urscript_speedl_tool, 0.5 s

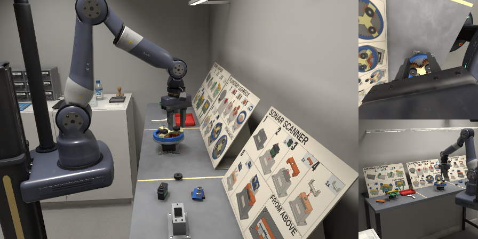R -15 394 1042, -1 100 0, -83 0 -55, 45. Base. Camera 529, 0 33 94, 100 1 0

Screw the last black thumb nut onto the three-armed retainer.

speedl(in_tool([0.104, 0.069, 0.008, 0.00, -0.01, -0.67]), a=5)
rq_move(151)
set_base([0.000, 0.000, 0.000])
